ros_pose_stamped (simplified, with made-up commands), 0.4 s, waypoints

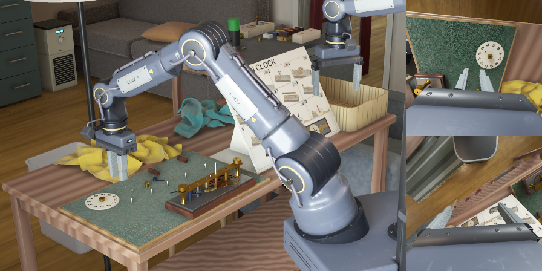R 443 -42 1048, 0 0 -100, 0 100 0, 110. L 436 570 897, 0 0 -100, 87 49 0, 26. Base. Camera -1151 777 1632, 89 -25 -37, -28 -96 -4
right_pose: {position: {x: 0.4435, y: -0.0422, z: 1.0478}, orientation: {x: 0.000, y: -1.000, z: 0.001, w: 0.001}}
right_gripper: {position: 0.1100}
left_pose: {position: {x: 0.4356, y: 0.5700, z: 0.8967}, orientation: {x: 0.504, y: 0.863, z: -0.001, w: 0.001}}
left_gripper: {position: 0.0262}
base: {forward: 0.0000, left: 0.0000, turn_left: 0.000}

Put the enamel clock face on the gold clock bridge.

right_pose: {position: {x: 0.4435, y: -0.0422, z: 1.0479}, orientation: {x: 0.000, y: -1.000, z: 0.001, w: 0.000}}
left_pose: {position: {x: 0.4648, y: 0.6139, z: 0.8746}, orientation: {x: 0.299, y: 0.954, z: 0.000, w: 0.002}}
base: {forward: -0.0002, left: -0.0001, turn_left: 0.000}
